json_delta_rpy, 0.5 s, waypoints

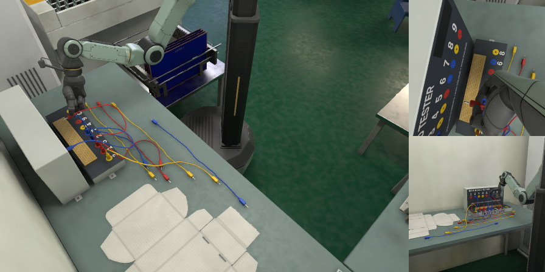R 557 492 922, -17 86 -48, 31 -42 -86, 0, tips 22 43 129, 24 69 132, 8 54 76, -14 52 67. Base. Camera 28 1259 1761, 1 -63 -78, -100 -2 0

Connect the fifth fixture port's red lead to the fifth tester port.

{"arm": {"position": {"x": 33.0, "y": 31.8, "z": -13.5}, "rotation": {"roll": -1.3, "pitch": 2.2, "yaw": -4.5}, "thumb": {"thumb_x": 5.0, "thumb_y": 29.1, "thumb_z": -19.4}, "index": {"index_x": 7.4, "index_y": -29.2, "index_z": -22.2}, "middle": {"middle_x": 0.0, "middle_y": 0.1, "middle_z": 0.0}, "ring": {"ring_x": 0.1, "ring_y": -0.8, "ring_z": 0.5}}}
